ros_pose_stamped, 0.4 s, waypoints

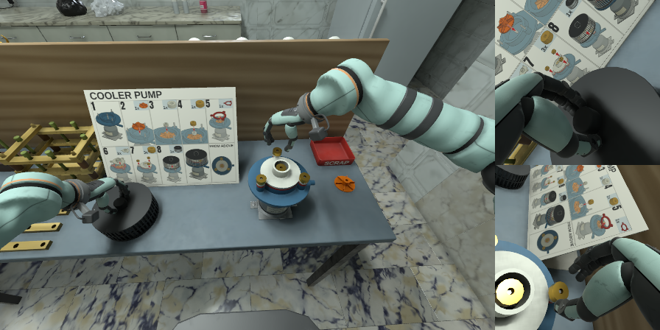R 519 -99 202, 0 0 -100, 62 79 0, 34, tips 12 16 104, 20 63 105, 5 62 105. L 440 330 75, 0 0 -100, -99 17 0, 36, tips 13 -15 104, 20 -63 105, 5 -63 105. Base. Head -2 41. Camera 150 -3 552, 65 -3 -76, -4 -100 1
right_pose: {position: {x: 0.5188, y: -0.0994, z: 0.2022}, orientation: {x: -0.326, y: -0.945, z: -0.001, w: 0.001}}
right_gripper: {position: 0.0343}
right_thumb: {thumb_x: 0.0124, thumb_y: 0.0158, thumb_z: 0.1043}
right_index: {index_x: 0.0198, index_y: 0.0629, index_z: 0.1051}
right_middle: {middle_x: 0.0054, middle_y: 0.0625, middle_z: 0.1052}
left_pose: {position: {x: 0.4400, y: 0.3304, z: 0.0746}, orientation: {x: 0.644, y: -0.765, z: -0.001, w: 0.001}}
left_gripper: {position: 0.0360}
left_thumb: {thumb_x: 0.0131, thumb_y: -0.0149, thumb_z: 0.1040}
left_index: {index_x: 0.0204, index_y: -0.0635, index_z: 0.1052}
left_middle: {middle_x: 0.0049, middle_y: -0.0634, middle_z: 0.1051}
base: {forward: 0.0000, left: 0.0000, turn_left: 0.000}
head: {pan: -0.041, tilt: 0.717}

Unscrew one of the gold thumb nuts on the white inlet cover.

right_pose: {position: {x: 0.5198, y: -0.0998, z: 0.1865}, orientation: {x: -0.326, y: -0.945, z: -0.001, w: 0.001}}
right_thumb: {thumb_x: 0.0123, thumb_y: 0.0156, thumb_z: 0.1043}
right_index: {index_x: 0.0199, index_y: 0.0630, index_z: 0.1052}
right_middle: {middle_x: 0.0054, middle_y: 0.0623, middle_z: 0.1054}
left_pose: {position: {x: 0.4399, y: 0.3307, z: 0.0952}, orientation: {x: 0.644, y: -0.765, z: -0.001, w: 0.000}}
left_thumb: {thumb_x: 0.0129, thumb_y: -0.0149, thumb_z: 0.1040}
left_index: {index_x: 0.0203, index_y: -0.0640, index_z: 0.1052}
left_middle: {middle_x: 0.0048, middle_y: -0.0631, middle_z: 0.1049}
base: {forward: 0.0000, left: -0.0001, turn_left: 0.000}
